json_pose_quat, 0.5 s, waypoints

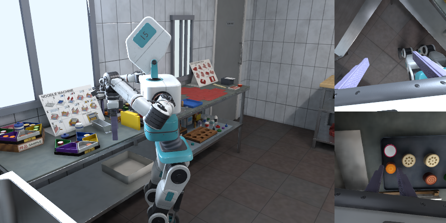R 403 -638 892, 0 0 -100, -86 -51 0, 38. L 300 320 1106, 0 0 -100, 0 -100 0, 128. Base. Camera 250 1572 1626, -15 -93 -32, -99 16 0
{"right": {"position": [0.403, -0.638, 0.892], "rotation": [0.002, 0.868, -0.497, 0.001], "gripper": 0.038}, "left": {"position": [0.300, 0.320, 1.106], "rotation": [0.000, -1.000, 0.000, 0.000], "gripper": 0.128}, "base": [0.000, 0.000, 0.000]}

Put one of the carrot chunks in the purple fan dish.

{"right": {"gripper": 0.031}}
